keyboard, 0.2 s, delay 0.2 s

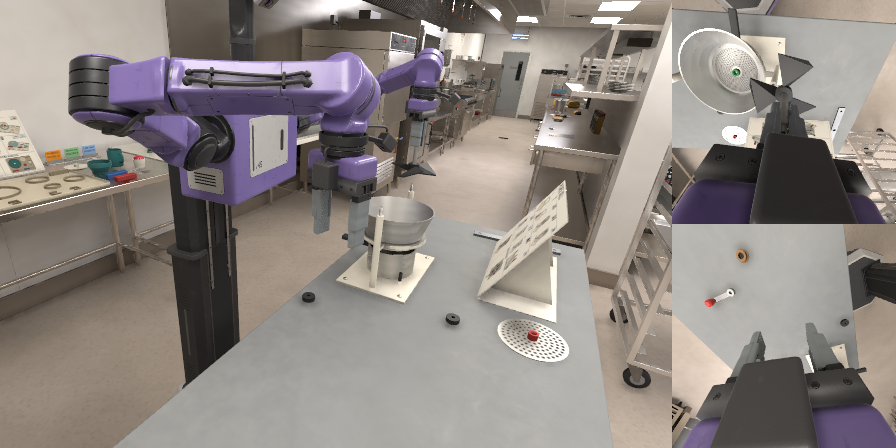R 19 244 554, 1 100 0, -75 1 66, 60. L 254 207 1162, 0 100 0, 58 0 81, 13. Base. Camera 567, 2 38 92, 100 -6 0

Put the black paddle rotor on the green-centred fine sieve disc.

L> a18 f11 s39 q5 x13
